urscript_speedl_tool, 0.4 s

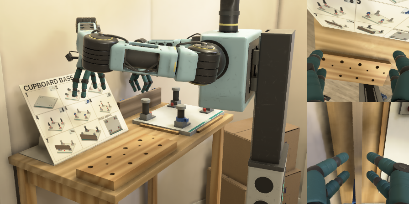R -62 427 1770, 1 100 0, 83 0 -55, 29, tips 18 -23 131, 19 22 131, -19 23 130, -19 -23 131. L -228 304 1252, 0 100 0, 40 0 92, 112, tips 19 66 131, 19 -66 131, -19 -66 131, -19 66 131. Base. Camera 512, 0 27 96, 100 0 0

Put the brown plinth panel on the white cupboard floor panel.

speedl(in_tool([-0.003, 0.002, 0.070, 0.00, 0.00, -0.01]), a=5) # right
rq_move(189) # right
set_thumb([0.000, 0.000, 0.000]) # right
set_index([0.000, 0.003, 0.001]) # right
set_middle([0.000, 0.000, 0.000]) # right
set_ring([0.000, 0.000, 0.000]) # right
speedl(in_tool([0.000, 0.000, 0.000, 0.00, 0.00, 0.00]), a=5) # left
rq_move(0) # left
set_thumb([0.000, 0.000, 0.000]) # left
set_index([0.000, 0.000, 0.000]) # left
set_middle([0.000, 0.000, 0.000]) # left
set_ring([0.000, 0.000, 0.000]) # left
set_base([0.000, 0.000, 0.000])
